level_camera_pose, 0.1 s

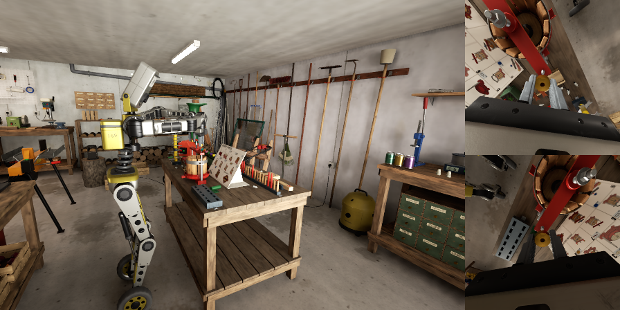R -227 274 1594, 0 100 0, 30 0 95, 29. L -332 276 1802, 0 100 0, -95 0 32, 27. Base. Camera 1346, 1 21 98, 100 -3 0
R443568649500600500530500595029 L417569700500600500405500532027 B500500500

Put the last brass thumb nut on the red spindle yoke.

R444574648500600500530500595000 L417575700500600500405500532017
